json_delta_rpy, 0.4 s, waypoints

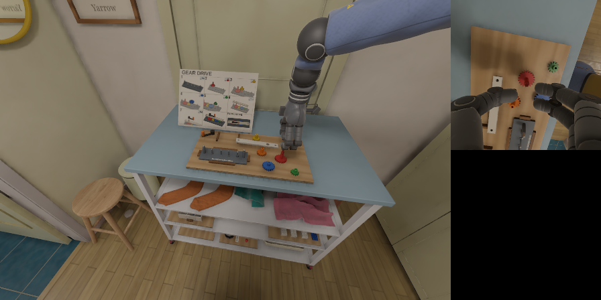R 696 -119 107, -1 0 -100, -99 -15 1, 27, tips 0 -26 159, 15 24 160, -15 24 160. Base. Camera 139 12 526, 74 15 -66, 19 -98 0

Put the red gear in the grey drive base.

{"arm": {"position": {"x": -2.5, "y": 2.5, "z": -48.2}, "rotation": {"roll": 0.0, "pitch": 0.0, "yaw": 1.0}, "grip": 0.10, "thumb": {"thumb_x": 0.0, "thumb_y": 4.6, "thumb_z": 0.1}, "index": {"index_x": 0.0, "index_y": -7.5, "index_z": 0.0}, "middle": {"middle_x": 0.0, "middle_y": -7.5, "middle_z": 0.0}}}
